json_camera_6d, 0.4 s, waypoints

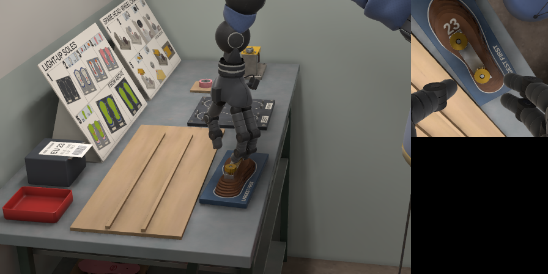R 54 23 1600, -2 92 38, 62 31 -72, 60, tips 0 -42 176, 15 41 178, -15 41 178. Camera 789, -3 -91 -41
{"arm": {"position": [0.054, 0.023, 1.600], "rotation": [0.786, -0.220, 0.578, 0.618, 0.310, -0.722], "gripper": 0.060, "thumb": [0.000, -0.042, 0.176], "index": [0.015, 0.041, 0.178], "middle": [-0.015, 0.041, 0.178]}}

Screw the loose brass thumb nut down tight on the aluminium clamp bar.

{"arm": {"position": [0.039, -0.016, 1.577], "rotation": [0.638, -0.137, 0.758, 0.746, 0.353, -0.565], "gripper": 0.060, "thumb": [0.000, -0.042, 0.176], "index": [0.015, 0.041, 0.178], "middle": [-0.015, 0.041, 0.178]}}
